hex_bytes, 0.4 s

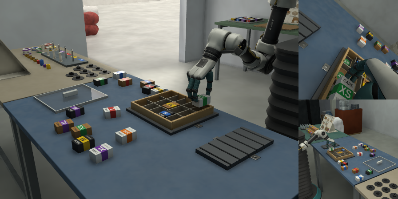R 185 416 1052, 0 100 0, -79 0 -61, 55, tips 15 10 124, 23 81 125, 7 80 125, -11 43 56, -22 42 51. Base. Camera 499, -1 38 93, 100 2 0

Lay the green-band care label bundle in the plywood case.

7FE8108EE7F37ED7E4942800800800800800800800800800800800800800800800800800800
